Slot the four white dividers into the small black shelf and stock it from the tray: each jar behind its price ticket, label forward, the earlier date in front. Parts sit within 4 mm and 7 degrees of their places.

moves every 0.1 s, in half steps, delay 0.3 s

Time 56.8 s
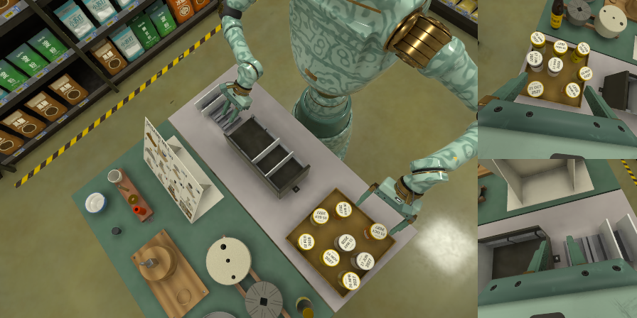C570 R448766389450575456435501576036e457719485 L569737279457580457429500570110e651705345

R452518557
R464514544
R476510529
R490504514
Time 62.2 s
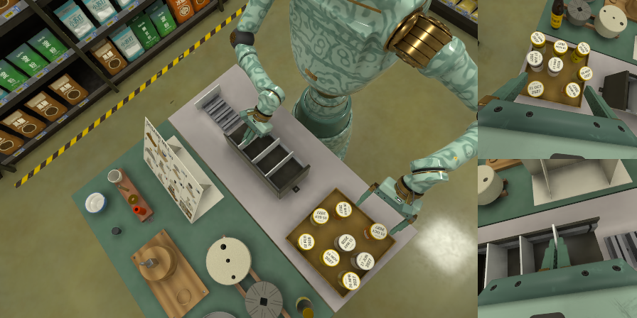C570 R469767358450575457435500576003e470728449 L570737279457580457429500570110e651705345

R500516500
R500516500502498499500
hold
hold
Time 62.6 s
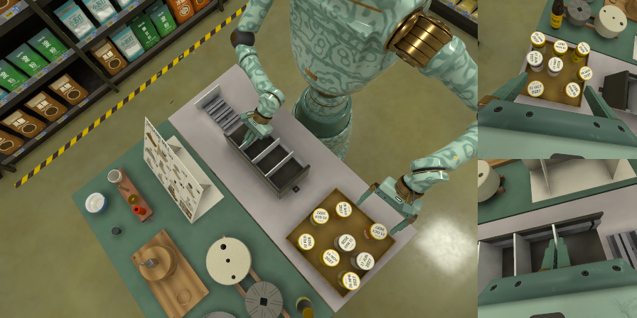C570 R469770358450575457435500576003e471728449 L570737279457580457429500570110e650704345

R500510500
R500504500
R500502500
hold
hold
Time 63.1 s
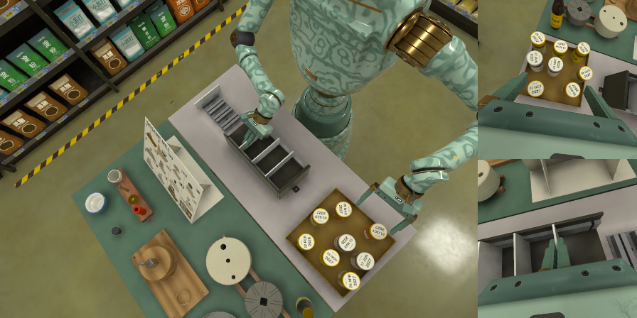C570 R469770358450575457435500576003e471728449 L570737279457580457429500570110e650705345

R500500500500500500500
hold
hold
hold
R500500500500500500533
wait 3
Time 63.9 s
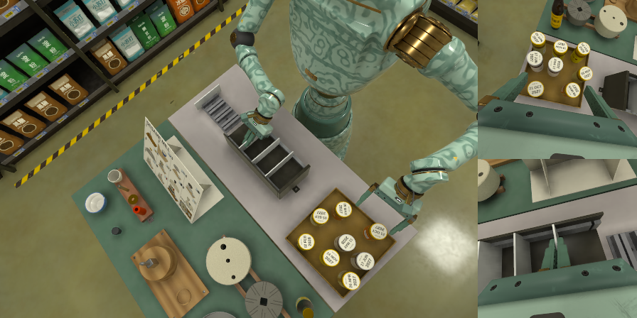C570 R469770358450575457435500576003e471728449 L569737279457580457429500570110e651705345

R503492501
R506474506499500498500
R508456512
R509436520
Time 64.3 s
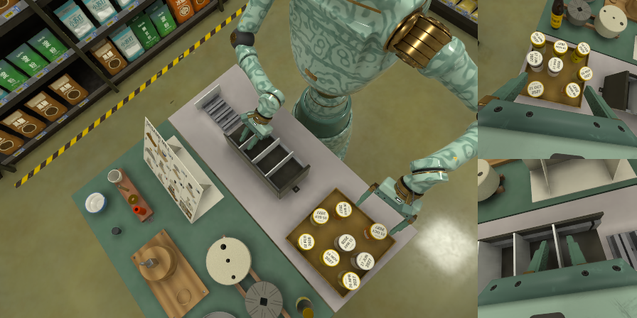C570 R469770358450575457435500576036e471728449 L569737279457580457429500570110e651705345

R499438534502500499500
R470470555
R444500570
R434512578
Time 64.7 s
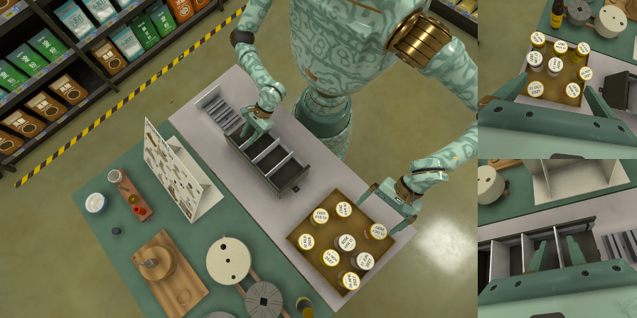C570 R471759361451575456434501575036e470729452 L569737279457580457429500570110e651705345

R435516577
R437518574502502499500
R437520574
R437520574
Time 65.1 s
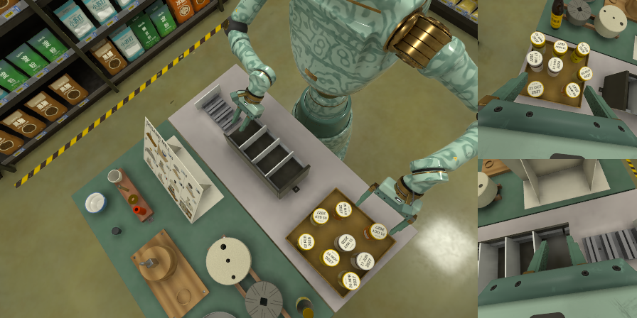C570 R459759376451576457434500575036e461725470 L569737279457580457429500570110e650705345

R437522574
R439522574
R439524574
R439526574501500497500
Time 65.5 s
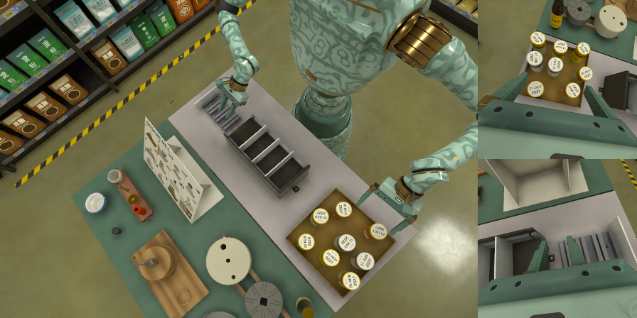C570 R445763393451576458435500576036e455716488 L569737279457580457429500570110e651705345

R442524571
R449522562
R456518551
R467514539
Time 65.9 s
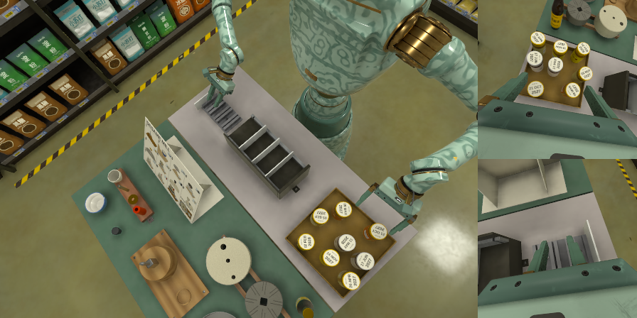C570 R431769409452577458435500576036e453706502 L569737279457580457429500570110e651705345

R479510526
R492504513
hold
hold
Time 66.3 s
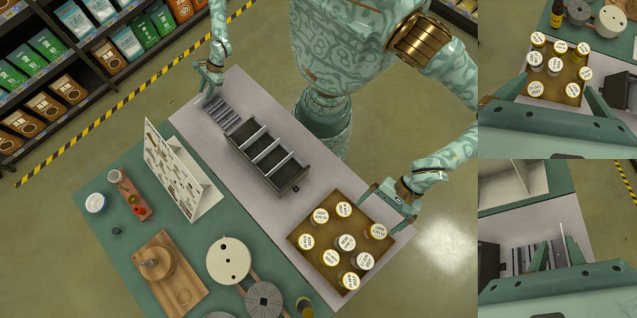C570 R423773419452577458435501576036e453701508 L569737279457580457429500570110e650705345

R494512496
R489526491
R485536488
R485536488
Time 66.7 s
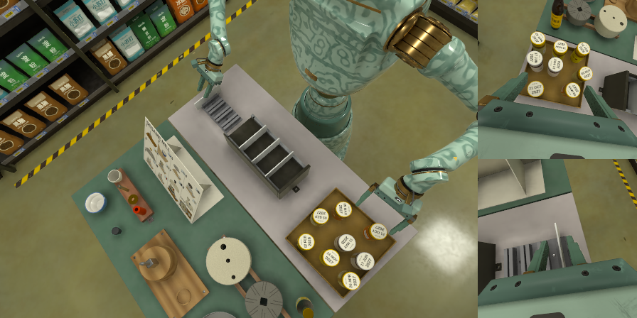C570 R422773420452577458435500576036e453702508 L569737279457580457429500570110e651705345

R488532489
R491524492
R495512498
hold
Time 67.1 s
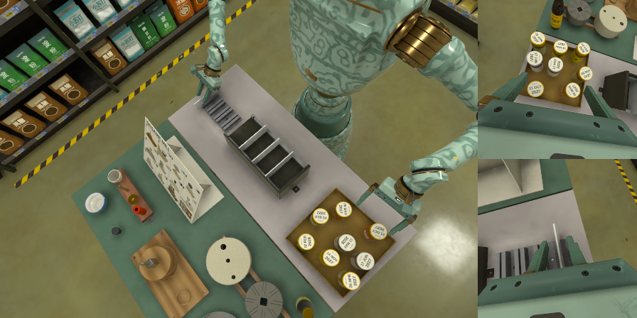C570 R419781417452577458435500576036e454706503 L569737279457580457429500570110e650705345

hold
R502498499500500500464
hold
hold
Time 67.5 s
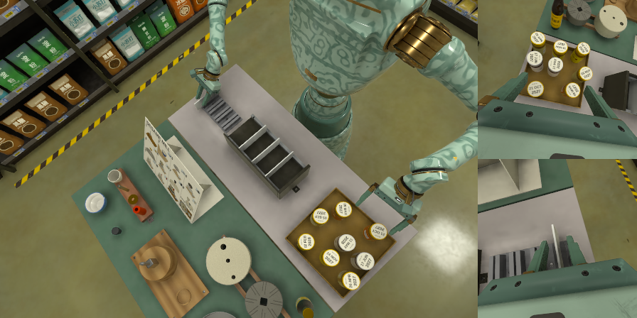C570 R418783417452577458435500576036e454707503 L569737279457580457429500570110e651705345

hold
R500496500
R500484500
R501466502
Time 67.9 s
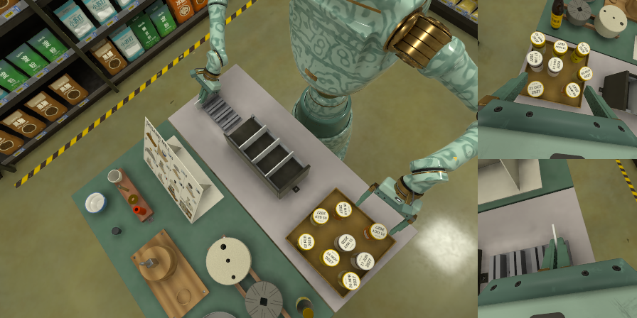C570 R418783417452577458435500576003e454707502 L569737279457580457429500570110e651705345

R504444505
R508426506
R518416498
R532418487
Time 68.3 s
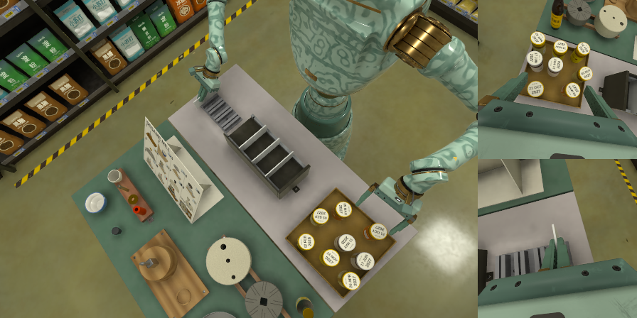C570 R418776417452577458435500576003e453703505 L569737279457580457429500570110e651705345

R547444463
R557474438
R563492424
R564500421
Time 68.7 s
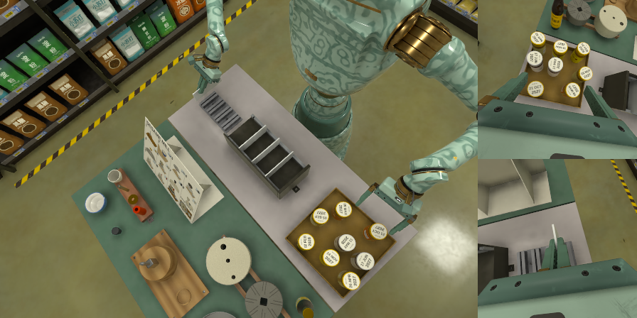C570 R425760414452577458435500576003e451699506 L569737279457580457429500570110e651705345

R562502422
R563502424
R563502424
R561502424
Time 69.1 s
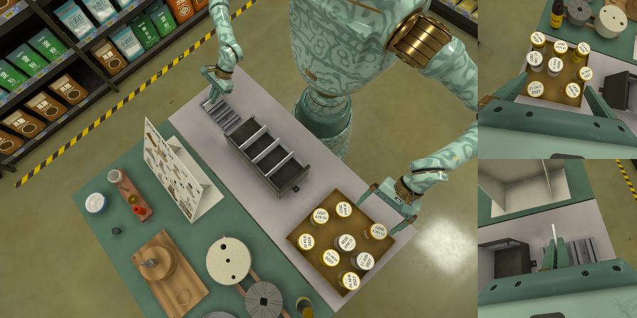C570 R439759397452577459435500576003e451711490 L569737279457580457429500570110e650705345

R555502433
R546502444
R536502456
R527502468
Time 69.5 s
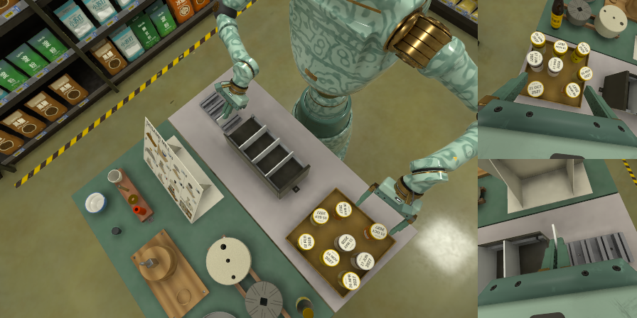C570 R452760380452577459435500576003e457721472 L569737279457580457429500570110e650705345

R516500484
hold
hold
hold
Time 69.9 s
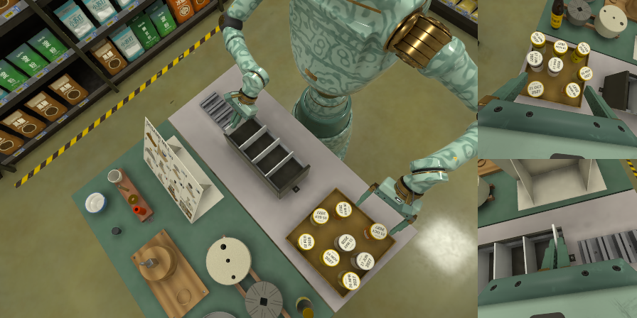C570 R458761373452577458435500576003e460724464 L569737279457580457429500570110e650705345

R495500498
R491504492500498500500
R494512494
R497520499
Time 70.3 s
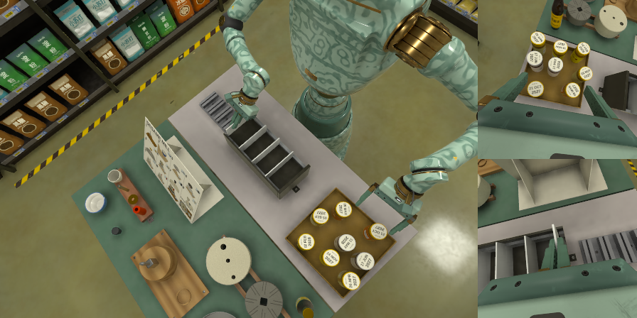C570 R457761373452577458435500576003e460723464 L569737279457580457429500570110e651705345

R498524501
R498528501
R498528501
R497528499
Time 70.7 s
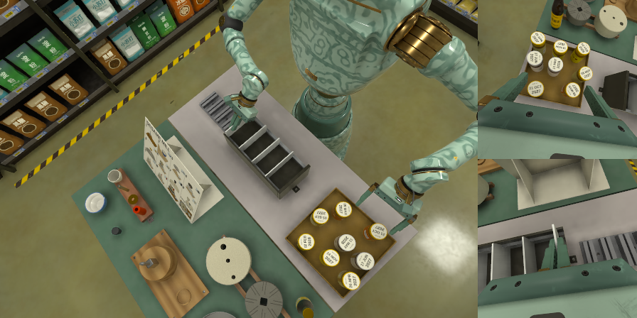C570 R457764372452577458434500575003e460724464 L570737279457580457429500570110e651705345

R498528501
R498526501
R498518501
L497500499
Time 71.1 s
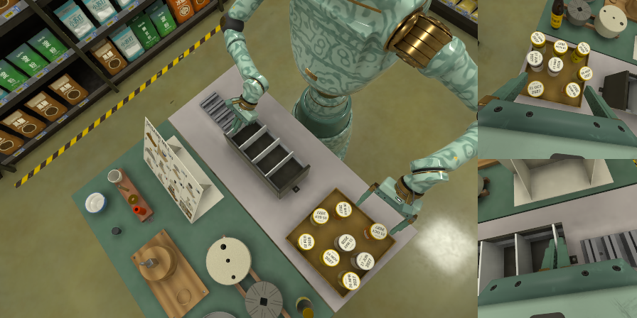C570 R457770372452577458434500576003e461724464 L570737279457580457429500570110e651705345

hold
hold
R498510501
R498504501
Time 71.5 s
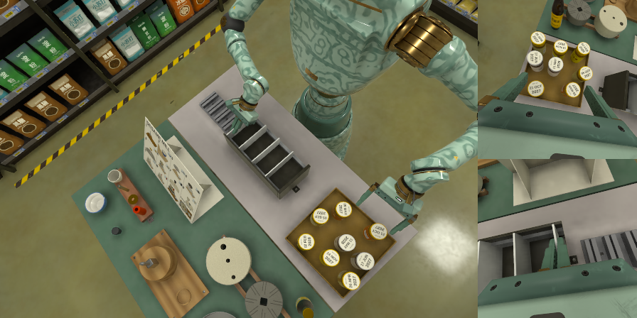C570 R457770372452577458434500576003e461724464 L570737279457580457429500570110e650705345

hold
hold
hold
hold
R500500500500500500500
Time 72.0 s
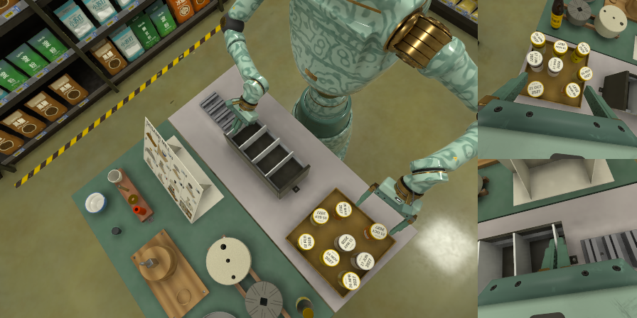C570 R457770372452577458434500576003e461725464 L569737279457580457429500570110e650705345

hold
hold
hold
hold
hold
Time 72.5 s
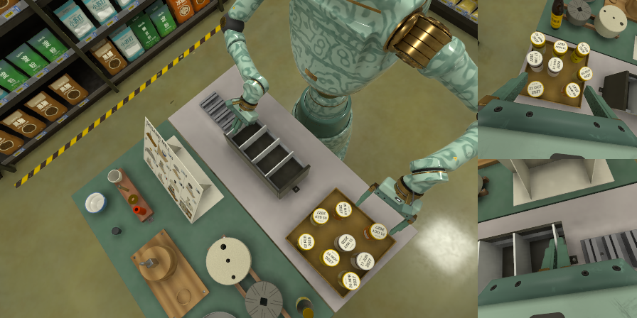C570 R457770372452577458435500576003e461725464 L569737279457580457429500570110e650705345

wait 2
R500500500500500500540 L499502498499498498460
R500500500500500500540 L493514492501494497460
R501496502500500500532 L483528482505490496468
R503480503 L474542473508484493500
R503464509502500499500 L469554466509478490500e458494440
R499448528 L467562460509474490500e446504442
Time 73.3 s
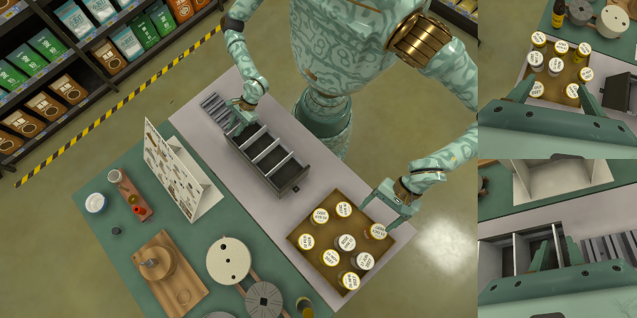C570 R457770372452577458435500576043e461725464 L568739278460581457427500568066e649704342

R488442546 L465562459510474492500e436520450
R471454565 L469554464509476495500e435532465
R457468578 L473546471509480495500e439538481
R451474584 L476536479507486496500
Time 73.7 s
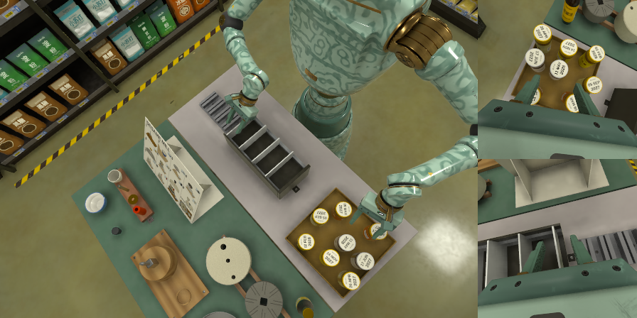C570 R457761377452577458434500575049e458723469 L561752270473586457416500555066e637705329

R449478585 L480526486506490498500
R449478585 L491514492502494499500
R451478584
R451476584 L501500502
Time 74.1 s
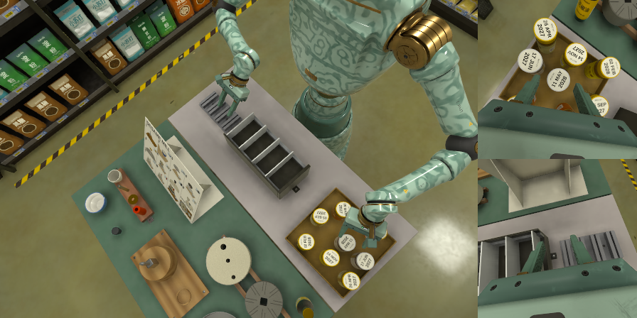C570 R446753396452577458434500575049e452713488 L555762263482590460409500542066e625712326

R450476583
R449478581
R451478580
R458480574
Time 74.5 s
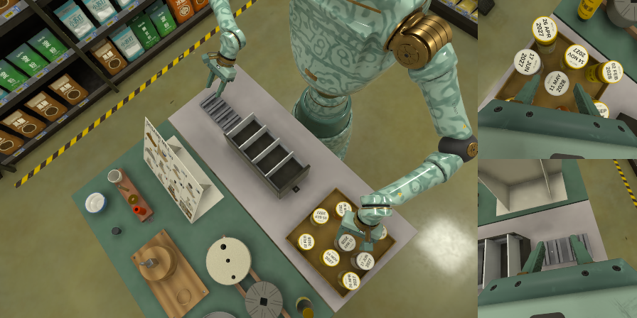C570 R436749412452577458434500575049e451697508 L555762263482590460409500541066e625712326

R463480564
R470486548
R478490535
R487494519
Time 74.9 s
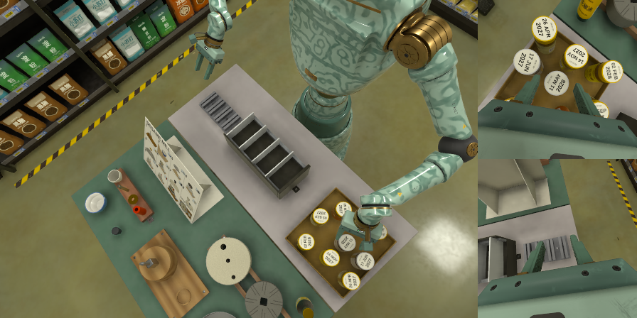C570 R426744429452577458434500575049e454680522 L555762263482590460409500541066e625712326

hold
hold
R502500499
hold
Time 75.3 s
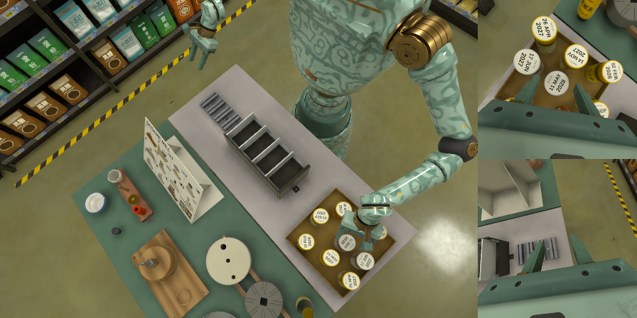C570 R422743435452577459434500576049e456674525 L555762263482590460409500541066e625712326

hold
L499512496
L498528494
L496536495
L497536497
